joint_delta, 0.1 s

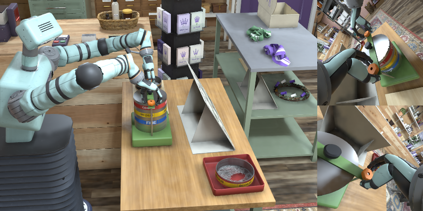R joints 129 49 -102 101 105 -85 120, 555 -68 1005, 1 0 -100, 97 -23 1, 40, tips 12 12 104, 18 65 105, 3 66 105. L joints 82 55 -41 89 127 -94 5, 555 129 1006, 0 0 -100, -30 95 0, 41, tips 13 -12 105, 18 -66 105, 4 -66 106. Torso joints 168. Base. Camera 487 -1530 1847, 6 86 -51, 100 -7 -1

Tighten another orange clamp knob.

R516515506507511494496508t500495500i500505500m500505500 L514508506499511493503506t500504500i500495500m500495500 B500500500
